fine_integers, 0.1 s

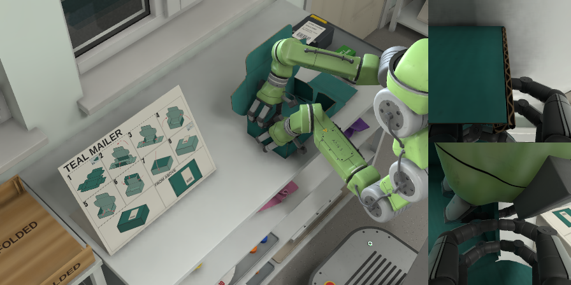R 521 138 81, -1 42 -91, 0 91 42, 0, tips 18 -8 129, 18 4 130, -18 6 131, -18 -6 129. L 495 132 31, 58 0 -81, 0 100 0, 5, tips 19 11 126, 18 -10 127, -18 -10 124, -18 13 126. Base. Camera -204 1071 1370, 46 -46 -76, -71 -70 0
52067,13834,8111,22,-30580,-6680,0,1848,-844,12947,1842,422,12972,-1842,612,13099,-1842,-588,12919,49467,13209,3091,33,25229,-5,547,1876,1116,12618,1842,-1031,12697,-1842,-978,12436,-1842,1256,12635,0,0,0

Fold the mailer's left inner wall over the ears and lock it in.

51946,13867,6588,3,-30582,-6718,0,1848,-544,12847,1842,22,12773,-1842,112,12699,-1842,-88,12719,49351,13016,2557,71,25305,-25,0,1869,528,12327,1842,-276,12323,-1842,377,11646,-1842,-444,11535,-13,-11,0
